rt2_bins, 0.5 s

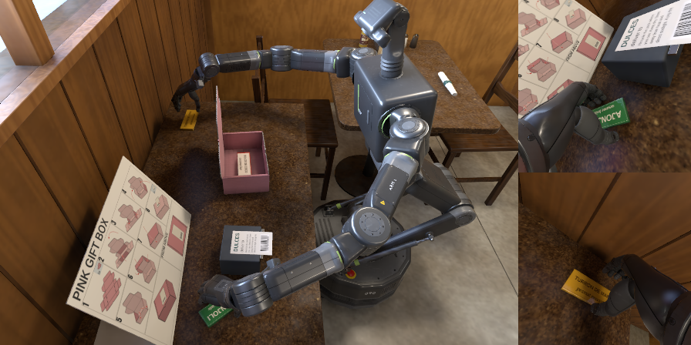R 746 -308 66, 1 0 -100, 99 -15 1, 68, tips 15 5 125, 21 88 126, 4 88 125, -13 89 122, -27 90 109. L 603 531 15, 3 2 -100, -72 70 -1, 71, tips 15 -4 125, 21 -89 125, 4 -89 125, -13 -90 122, -28 -91 108. Base. Camera 544 960 899, -6 -72 -70, -100 8 0

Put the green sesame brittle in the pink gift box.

0 128 128 128 128 128 128 75 128 128 128 128 128 128 128 128 128 128 128 128 128 128 128 128 128 128 128 128 128 129 128 119 128 128 139 128 128 139 128 128 138 128 128 140 129 128 128 128
